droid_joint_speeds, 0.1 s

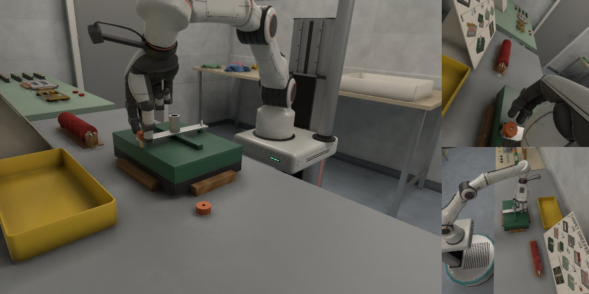R joints -19 45 47 -85 140 68, 692 96 936, 0 1 -100, -29 -96 0, 43, tips 21 34 177, 34 99 178, 9 98 178, -14 57 94, -30 56 84. Torso joints 362. Camera 1016 686 1145, -65 -67 -35, -73 68 4

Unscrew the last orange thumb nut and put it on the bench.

[0.00, 0.00, 0.00, 0.00, 0.00, 0.00, 0.75, 0.000, 0.030, 0.000, 0.000, -0.030, 0.000, 0.000, -0.030, 0.000, 0.000, 0.000, 0.000, 0.000, 0.000, 0.000, 0.000]
